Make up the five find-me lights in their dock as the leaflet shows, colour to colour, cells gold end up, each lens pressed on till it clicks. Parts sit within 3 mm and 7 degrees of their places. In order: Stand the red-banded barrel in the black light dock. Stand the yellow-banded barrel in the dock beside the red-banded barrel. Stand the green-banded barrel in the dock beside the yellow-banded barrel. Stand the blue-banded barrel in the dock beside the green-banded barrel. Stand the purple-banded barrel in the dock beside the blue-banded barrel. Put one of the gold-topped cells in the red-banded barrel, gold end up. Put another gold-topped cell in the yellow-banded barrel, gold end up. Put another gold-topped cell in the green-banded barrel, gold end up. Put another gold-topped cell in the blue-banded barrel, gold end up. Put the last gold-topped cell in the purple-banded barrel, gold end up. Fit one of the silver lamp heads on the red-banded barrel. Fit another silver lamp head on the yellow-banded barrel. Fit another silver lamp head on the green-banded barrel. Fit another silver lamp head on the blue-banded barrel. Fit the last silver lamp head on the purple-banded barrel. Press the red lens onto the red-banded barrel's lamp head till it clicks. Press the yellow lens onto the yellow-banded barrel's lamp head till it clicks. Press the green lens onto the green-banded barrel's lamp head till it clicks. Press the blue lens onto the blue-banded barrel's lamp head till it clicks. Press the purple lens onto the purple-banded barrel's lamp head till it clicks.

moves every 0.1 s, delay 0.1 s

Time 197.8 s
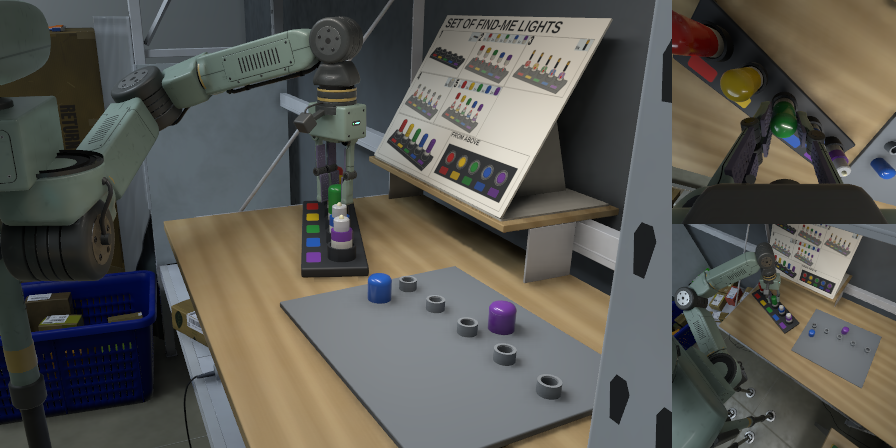C519 R498572503500600501572500431030e415536526

hold
hold
R500500500
hold
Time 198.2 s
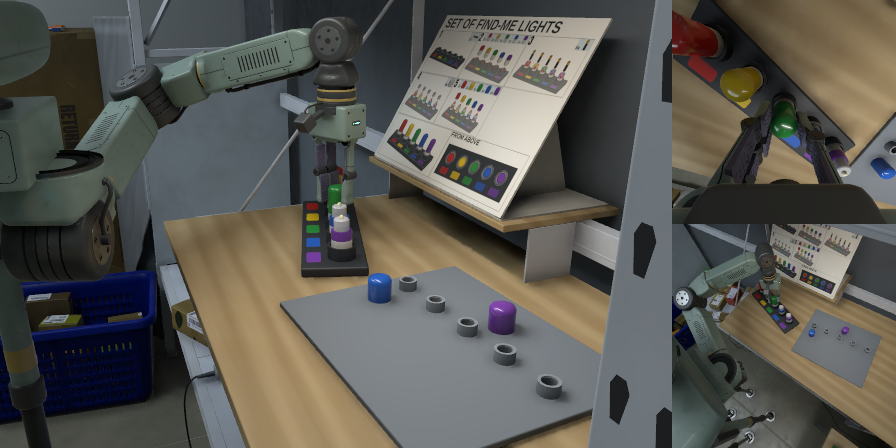C519 R498572503500600501572500431030e415536526

hold
hold
R500501500500500500515
R500501500500500500513
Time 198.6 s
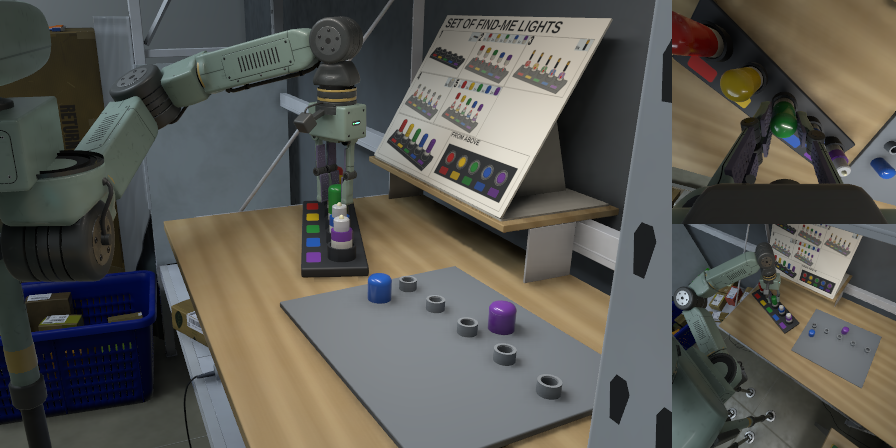C519 R498572503500600500572500431030e415536526

hold
hold
R500499500
R500494500
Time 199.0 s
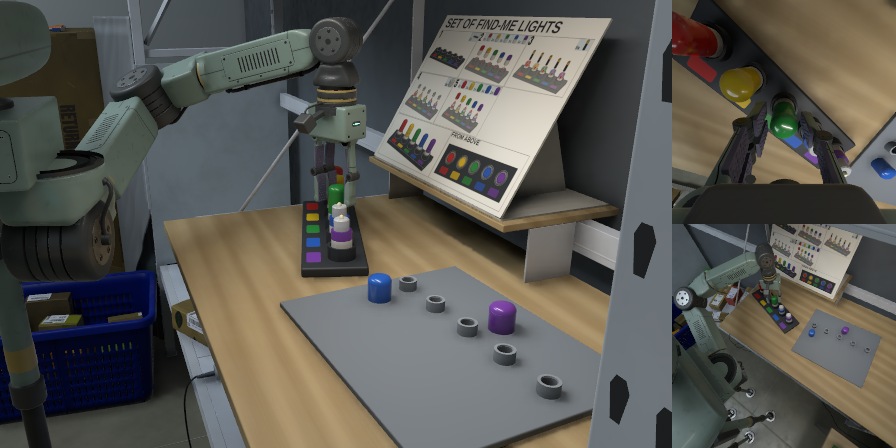C519 R498572503500600500572500431043e415536526

R500487500
R501477496
R503469490
R506472475
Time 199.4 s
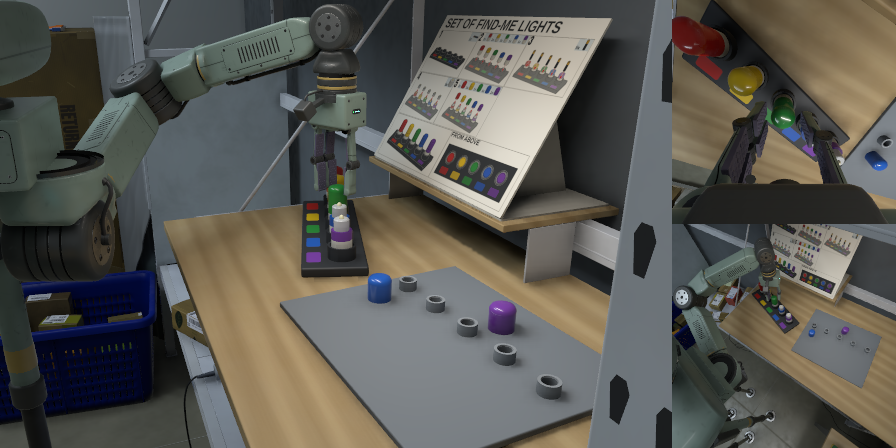C519 R498565502500600500572500431043e415534525

R509484460
R511495450500501501500e523486489
R512500448e524486488
R512502446499501500500
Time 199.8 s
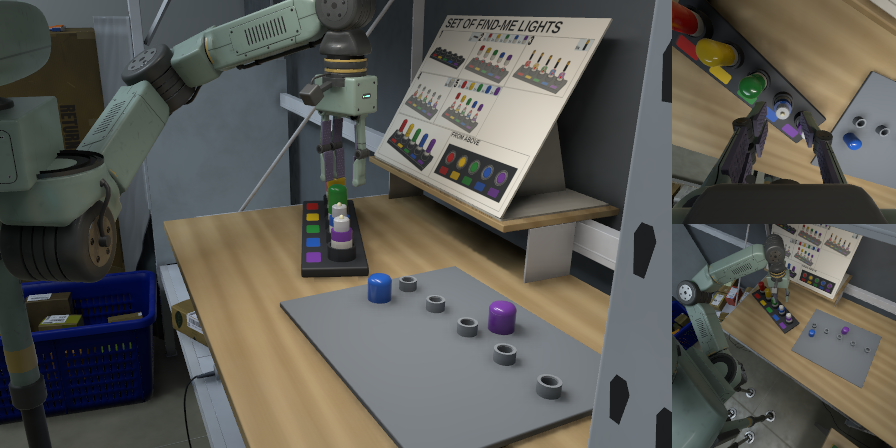C519 R503559483500600501571501430043e425526519

R512503448e533501491
R512503447499501500500e537504489
R512502447e536499485
R511502448500501500500e539503484
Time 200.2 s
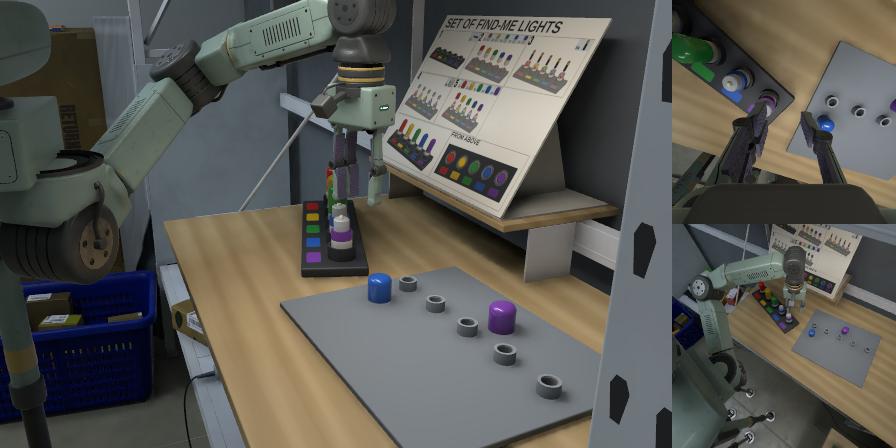C519 R508560461499600500571501429043e439525514

R511502448e540505482
R511508454
R509515463499501500500
R505522477
